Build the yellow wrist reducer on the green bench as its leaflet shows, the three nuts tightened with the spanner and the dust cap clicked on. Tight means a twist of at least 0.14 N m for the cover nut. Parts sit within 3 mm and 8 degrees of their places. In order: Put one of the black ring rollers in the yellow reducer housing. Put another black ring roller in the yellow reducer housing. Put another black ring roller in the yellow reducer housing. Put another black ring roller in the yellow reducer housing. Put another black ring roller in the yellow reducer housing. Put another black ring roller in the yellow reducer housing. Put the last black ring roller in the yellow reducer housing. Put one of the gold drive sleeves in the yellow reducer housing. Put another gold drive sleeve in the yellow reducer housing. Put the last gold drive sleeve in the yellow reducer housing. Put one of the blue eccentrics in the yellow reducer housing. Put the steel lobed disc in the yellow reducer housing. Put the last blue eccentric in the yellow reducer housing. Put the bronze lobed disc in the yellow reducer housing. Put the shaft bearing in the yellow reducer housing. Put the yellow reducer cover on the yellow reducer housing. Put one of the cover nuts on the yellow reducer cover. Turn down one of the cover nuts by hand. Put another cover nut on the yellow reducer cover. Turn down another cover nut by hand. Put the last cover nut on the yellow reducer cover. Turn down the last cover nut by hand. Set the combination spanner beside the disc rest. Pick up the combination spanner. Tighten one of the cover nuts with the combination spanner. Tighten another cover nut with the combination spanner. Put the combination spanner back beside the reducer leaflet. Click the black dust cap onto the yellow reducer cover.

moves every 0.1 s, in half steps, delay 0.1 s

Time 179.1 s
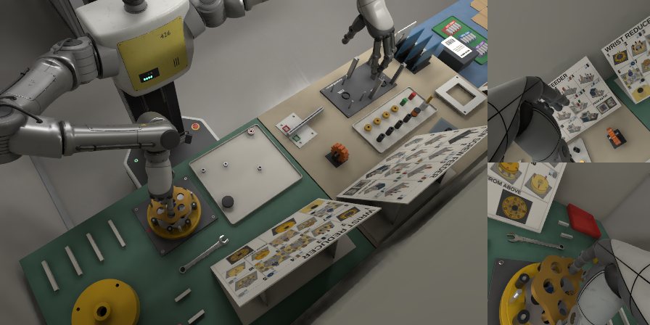C562 R450734344499600499506499400052t511505634i520597635m507548568r489547561e382638340 L578658418500600500440500580104t509510633i525388635m507387635r489387631e565660510

Rt510547491
R496496500500498500500t510547491
Rt511547491i501448488
Rt511547491
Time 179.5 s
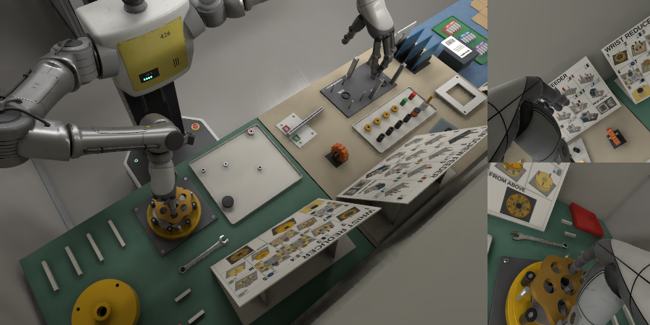C562 R451736345499600499507499400052t511505634i520597635m507548568r489547561e383639339 L578658418500600500440500580104t509510633i525388635m507387635r489387631e565660511

Rt511547491
Rt511547491
R497494501498500499500t511547491
Rt511547491
